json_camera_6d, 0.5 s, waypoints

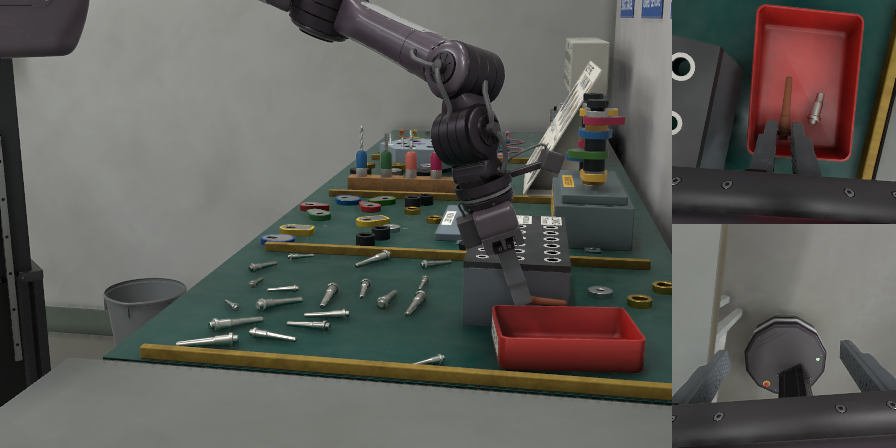R -486 118 858, 1 97 23, -99 4 -12, 110. L 228 85 1081, 35 92 18, -9 23 -97, 13. Base. Camera 1311, -1 -97 -23
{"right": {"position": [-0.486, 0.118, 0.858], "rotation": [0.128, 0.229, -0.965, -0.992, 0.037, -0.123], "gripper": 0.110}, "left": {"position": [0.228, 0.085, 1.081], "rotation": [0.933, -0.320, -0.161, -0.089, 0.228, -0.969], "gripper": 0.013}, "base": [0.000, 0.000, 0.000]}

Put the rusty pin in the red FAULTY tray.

{"right": {"position": [-0.485, 0.118, 0.858], "rotation": [0.128, 0.229, -0.965, -0.992, 0.037, -0.123], "gripper": 0.110}, "left": {"position": [0.228, 0.120, 1.089], "rotation": [0.933, -0.321, -0.162, -0.090, 0.227, -0.970], "gripper": 0.000}, "base": [0.000, 0.000, 0.000]}
